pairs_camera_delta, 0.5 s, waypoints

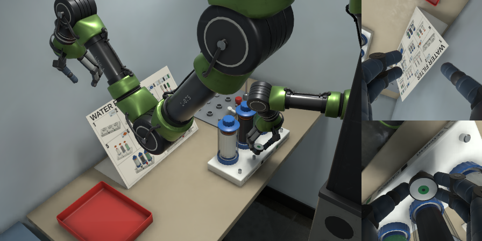R 280 92 1298, -16 75 64, -96 2 -27, 28, tips 0 -22 145, 12 23 146, -12 23 146. L -276 -119 1043, 17 66 73, -95 -7 29, 49, tips 0 34 146, 12 -33 146, -12 -32 147. Base. Camera 1774, -6 -80 -60

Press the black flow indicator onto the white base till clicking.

R: position x=-12 y=+1 z=+13 rotation rx=+0.3 ry=-17.8 rz=-21.2 grip=-15 thumb thumb_x=+0 thumb_y=+28 thumb_z=-12 index index_x=+0 index_y=-25 index_z=-10 middle middle_x=+0 middle_y=-26 middle_z=-10 | L: position x=+0 y=+0 z=+0 grip=+1 thumb thumb_x=+0 thumb_y=+0 thumb_z=+0 index index_x=+0 index_y=+0 index_z=+0 middle middle_x=+0 middle_y=+0 middle_z=+0 | base forward=+0 left=+0 turn_left=+0.0
